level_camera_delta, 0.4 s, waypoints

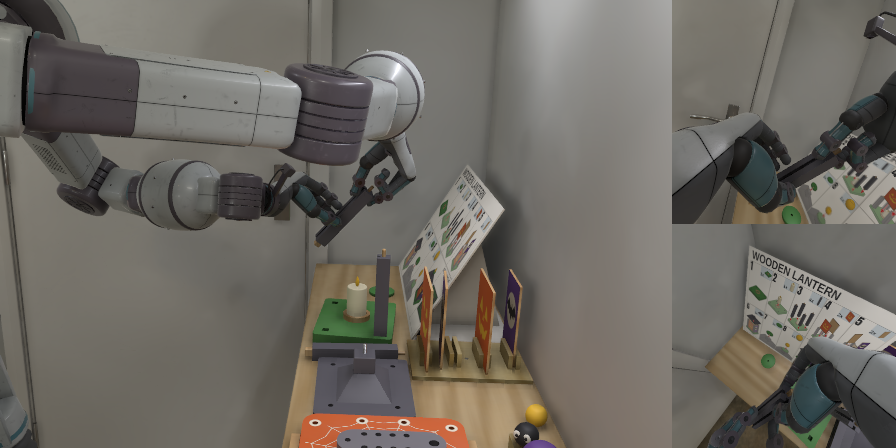R 70 329 1390, -60 78 19, 80 57 19, 9, tips 21 37 153, 24 77 154, 9 55 79. L 1 373 1402, 78 56 28, 11 32 -94, 29, tips 20 -32 153, 31 -81 155, 6 -82 154. Base. Camera 1414, 1 27 96, 100 -2 0

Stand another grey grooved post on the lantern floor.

R508508497499482490491t502513497i501488496m500500500 L440507466500500500505t501501500i499496500m500497500 B500500500
